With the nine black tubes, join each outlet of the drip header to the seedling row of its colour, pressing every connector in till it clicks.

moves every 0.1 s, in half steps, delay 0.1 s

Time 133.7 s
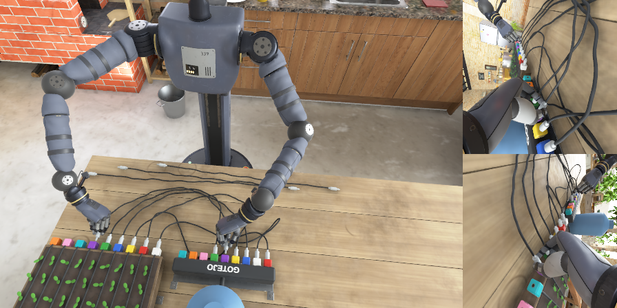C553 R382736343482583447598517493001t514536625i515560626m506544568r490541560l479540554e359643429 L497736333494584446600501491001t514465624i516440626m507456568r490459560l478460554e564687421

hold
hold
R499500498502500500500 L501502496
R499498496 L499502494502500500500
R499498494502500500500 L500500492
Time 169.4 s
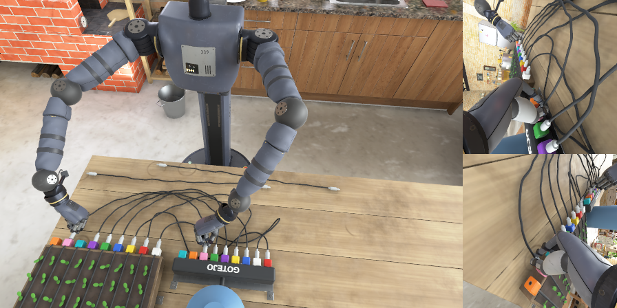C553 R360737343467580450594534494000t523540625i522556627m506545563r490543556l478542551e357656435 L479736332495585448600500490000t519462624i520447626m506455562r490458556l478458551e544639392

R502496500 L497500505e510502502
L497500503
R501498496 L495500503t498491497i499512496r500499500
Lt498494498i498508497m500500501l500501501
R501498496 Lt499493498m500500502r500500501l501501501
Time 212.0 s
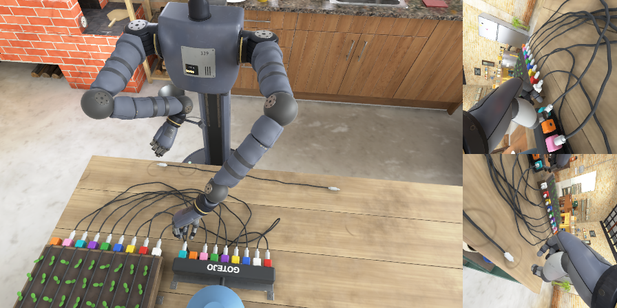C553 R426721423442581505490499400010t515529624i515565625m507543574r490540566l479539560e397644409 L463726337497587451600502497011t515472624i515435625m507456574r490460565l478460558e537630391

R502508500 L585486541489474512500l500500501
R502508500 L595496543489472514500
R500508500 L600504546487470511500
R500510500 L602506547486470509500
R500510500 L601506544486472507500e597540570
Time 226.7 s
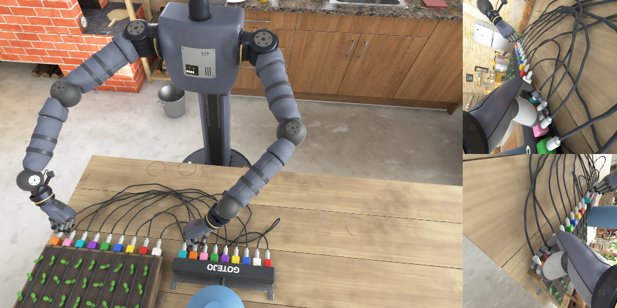C553 R349736343470580448594534497009t516531624i516564626m507545564r490542557l478541552e356656435 L470736332494590458599500487007t517468624i519438625m507455563r490457556l478459551e549664399

R499504520m499499507r500499504l501498505 L499504520t500502500i500501500m500501503r500501502l500501501
R500504510t499501500l500500503 L500504510t499502500i498499500m500501507r500503503l501502505
R502502500m500500502r500500502 L501502502t499502500i497498500m500502507r500502506
R500500498i500499500m500500502r500500502l500500502 Li497498500m500501507r500501504
Rm500500502r500500502 Lt499501500m500500505l500500502
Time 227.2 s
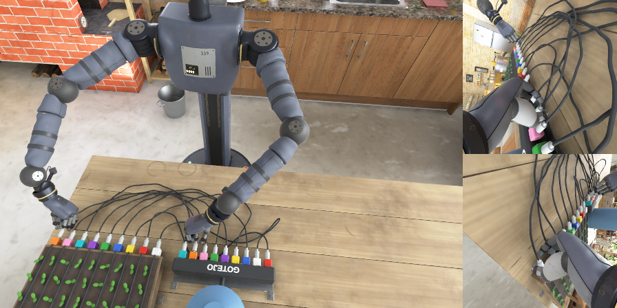C553 R349737347470580448594534497011t515529624i515565625m506544571r490540563l478540557e353656440 L470737335494590458599500487008t516470624i517437625m507457570r490460561l479461555e551663399

R502498500t500504500i500495500m500500503r500500503l501499502 Lt499496500i499502500r500500505l500500504
R504498501i500495500m500500502
R502498500t500504500i500494500 L502500500i500503500
Rt500504500i501494500 Lt500496500i500503500
R500498498i501494500 Li500503500
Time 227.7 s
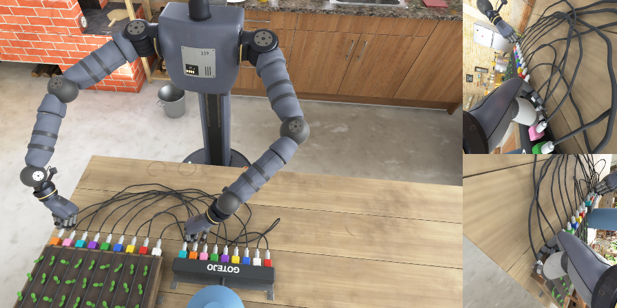C553 R350737347470580448594534497003t515533624i516559626m506544574r490540566l479539560e353655440 L471737336494590458599500487004t515466624i516439625m507456574r490460566l478461559e551663399

Rt500504500i501494500 Lt500497500i500503500
Rt500504500i501494499 Lt500497500i501503500
R499498498t500504500i500499499 L499498498t500497500i501503500
R497498493t500504499i501493498 L499498494t500497500i501504500
R496498489t500509497i501488496m500500497r500501498l500500498 L501496488t499500500i500499500
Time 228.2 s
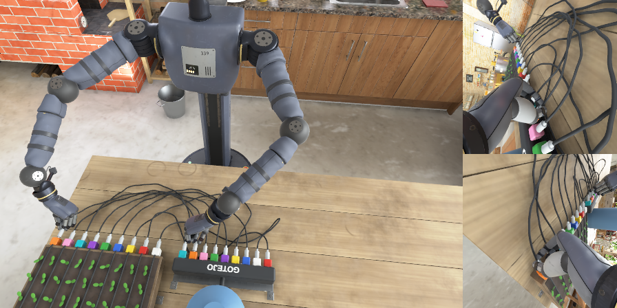C553 R349736347470580448594534497000t516537625i516556626m506544574r490540566l479539560e353655439 L471737335494590458599500487000t516462624i517443625m507456574r490460566l478461559e551663399

R498498483t500512495i502483494r500500497l501500497 L502498484t500495499i500505499r500500499
R497500477m500500497 L503498480t500491497i501510497m500500497r500500497l501500497
R499500477m500500497r500500497l501501497 L503500480t500487495i502514495
Rm500500497r500500497 Lm500500497r500500497
Rm500500497l500500498 Lm500500497r500500497l501500498
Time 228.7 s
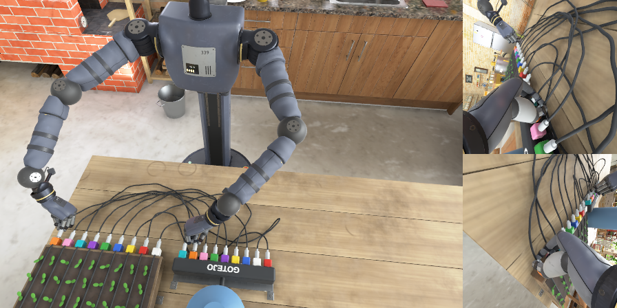C553 R349736346470580449594534498000t517537624i516554626m506544570r490540562l479540556e356657437 L471736334494591458599500486000t518461624i517444626m507456571r490460563l479461557e549664399

Rm500500497r500500497l500500498 Lm500500497l501500498
Lm500500497r500500497l500500498
R501500478m500500497r500501497l500501498 L503500480m500500497r500500497l500500498
R502500474 L501500478
R503500470m500500497l500501498 L503500470m500500497r500499498l500499498
R500498463m500501498r500501499 L507500461
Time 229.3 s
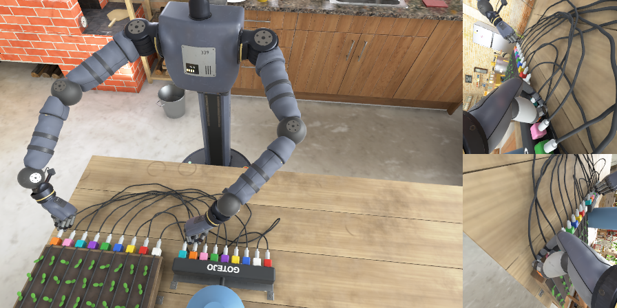C553 R349737346470581449594534498000t518537624i516554626m506544565r490541558l479541553e356657436 L470736334494591458599500486000t518461624i517444625m507456566r490460559l479461554e549664399

R499498459 L509500455
R499498459 L509500453t498488496m500499498r499499498l500499499
R497498458t498512496r499501499 L511498451
R497498458
R498500467 L507500463r500498499l500499499
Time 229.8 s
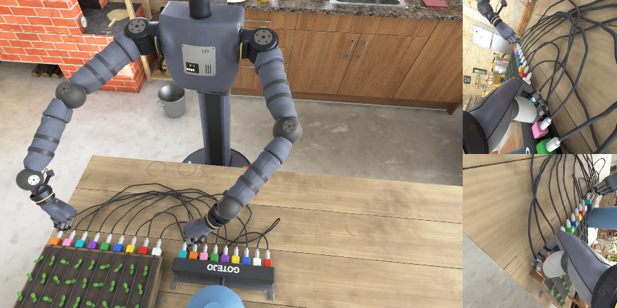C553 R349736344471581449594533499000t519538624i516554626m506545563r490542556l478541551e360659432 L471736332493591460599500484000t520459624i518442626m507455563r490459556l478459552e546666399

R498498483 L503500480
R497500493e475482521 L500502492
R498502501 L498502501
R501502504 L499502504e509490498
R500502502 L498502501e502492499
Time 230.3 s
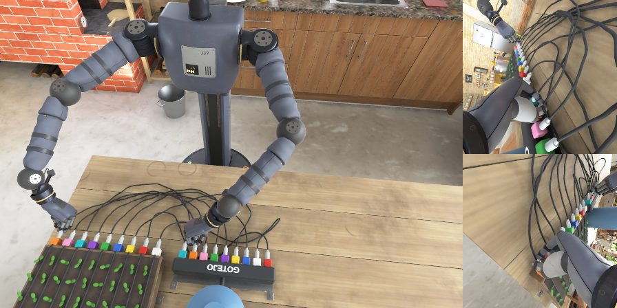C553 R349736345470580448594534498000t518538624i516554626m506545563r490542556l478541551e355656436 L471736333494591458599500486000t518459624i517442626m507455563r490457556l478458551e549664399

R500502502 Le500498500
R498502501t498511497i502487495m500500499r500501499l500501500 L498502500t499492498i501510497
Lt499491497i501511496
Rt499509497i502489496m500500501r500501500 Lt499493497i501509497m500500501r500500501l500500501
Rt499501499i501497498m500500502r500498503l500500502 Lt498500499i500502499m500499503r500500503l501502502
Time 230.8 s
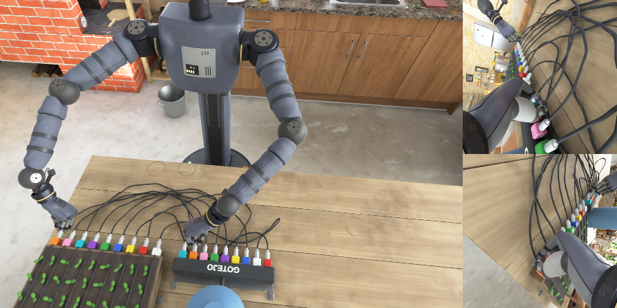C553 R349737345470580448594534497000t517538624i516554626m506545563r490543556l478542551e355656437 L470736333494590458599500487000t517461624i516443626m507455563r490457556l478458551e550663399

R500502500t498493500i499507499m500499506r500499505l501497505 L499500498t498508500i499494500m500501508r500502507l501503507
R500500500t499490500i499511499m500499509r500498506l501497507 Lt498510500i499491500r500503508l501502507
R500490500t499490501i499511500m500499508l501498506 L500490500t498511500i499490500r500502506
R504474501t500495500i499507500r500500502 L503476505i500495500m499500502r500501503l500500502
R503460507i500502500m500500502r500500502 L506460510t500502500m499500502r500500502l500500501
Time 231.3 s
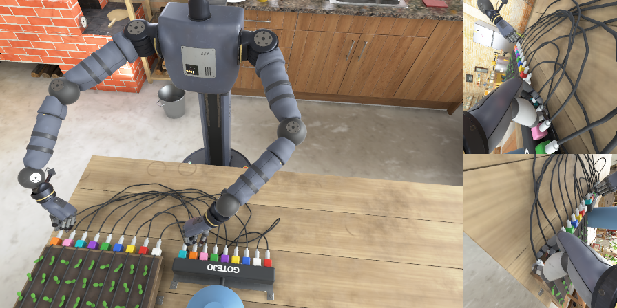C553 R349736345470580448594534497010t515529624i515564625m506544572r490541562l479539558e354655438 L470736333494590458599500487010t515470624i515436625m507456570r490460564l479461558e549663399

R503450515m500500501r500500502l500500501 L505450515m500500502e526462496
R498442524r500500502 L505442522m500500502e530454497
R495438532r500500502 L509438531m500500502e540452503
R490440543 L515440541e547452509
R489442555r500499501 L523444553e552456514
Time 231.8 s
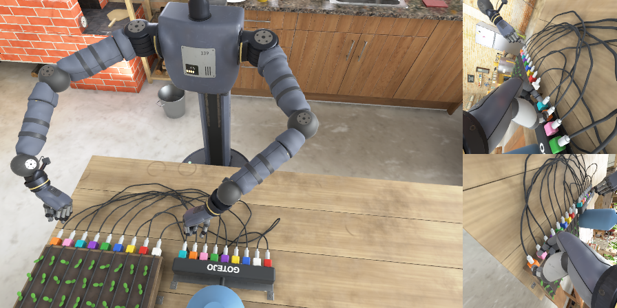C553 R348723350470580448594534497012t515528624i515566625m506544574r490541565l478539560e347646445 L471722338494590457599500487013t515473624i516434625m506456573r490460566l478461559e557653398

R488446561 L524448557e553458519
R486454558 L524454555e547462519
R488462551 L520460548
R490468543 L517466541
R492474535 L515474534
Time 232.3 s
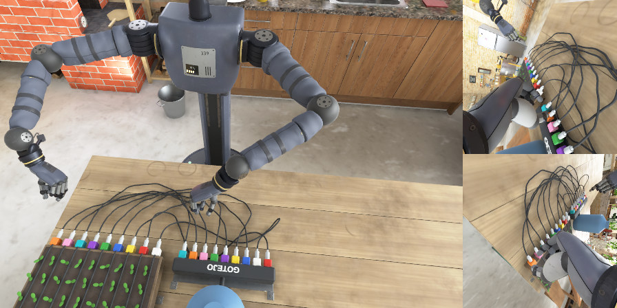C553 R345709365470580448594534497012t515528624i515566625m506544574r490540566l478539560e338638462 L477709352494590457599500487013t515473624i516434625m506456574r490460566l478461559e570642403

R492478527 L512480526
R496486518 L508486516
R498494508 L502494509
hold
hold
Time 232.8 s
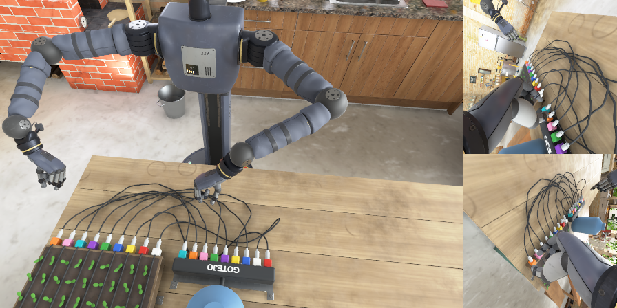C553 R344705371470580448594534497012t515528624i515566625m506544574r490540566l478539560e336637469 L480704358494590457599500487013t515473624i516434625m506456574r490460566l478461559e575640406

hold
hold
hold
R502498500
hold
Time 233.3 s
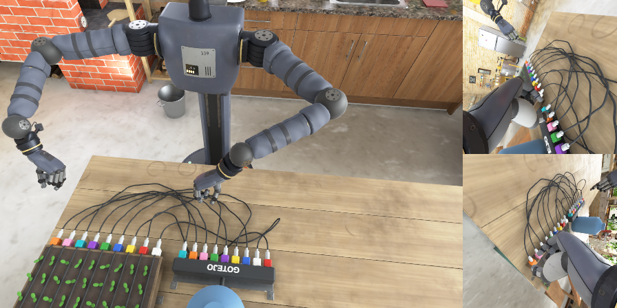C553 R344705371470580448594534497012t515528624i515566625m506544574r490540566l478539560e336637469 L480704358494590457599500487013t515473624i516434625m506456574r490460566l478461559e575640406

hold
hold
hold
hold
hold
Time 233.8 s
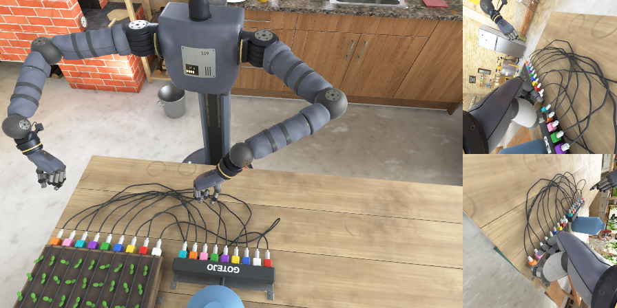C553 R344705371470580448594534497012t515528624i515566625m506544574r490540566l478539560e336637469 L480704358494590457599500487013t515473624i516434625m506456574r490460566l478461559e575640406

hold
hold
hold
hold
hold
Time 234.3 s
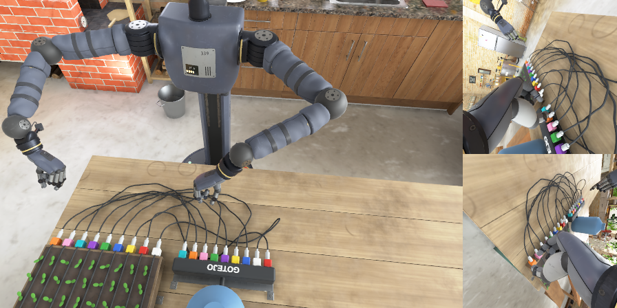C553 R344705371470580448594534497012t515528624i515566625m506544574r490540566l478539560e336637469 L480704358494590457599500487013t515473624i516434625m506456574r490460566l478461559e575640406

done
